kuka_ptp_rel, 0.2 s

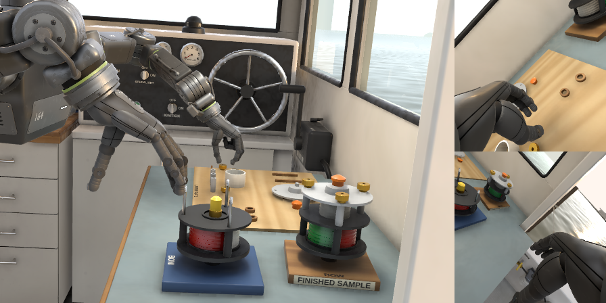R joints 131 99 -113 111 95 -73 -7, 423 -439 269, 0 1 -100, 94 34 0, 81, tips 13 -10 103, 18 89 104, 3 90 105, -11 90 102, -24 88 86. L joints 107 80 -124 129 46 -56 70, 453 310 122, 0 -1 -100, -100 -10 0, 22, tips 13 -22 105, 20 -57 105, 5 -57 106, -8 -34 56, -18 -33 51. Torso joints 773. Base. Camera 596 -1068 467, -10 97 -23, 99 12 7

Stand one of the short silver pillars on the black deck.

R: PTP_REL {A1 -0.02, A2 -0.06, A3 -0.04, A4 -0.05, A5 0.01, A6 0.05, A7 0.00}
L: PTP_REL {A1 -2.09, A2 6.38, A3 -0.26, A4 -1.12, A5 -1.33, A6 3.41, A7 -4.26}
L: GRIP(22.2)
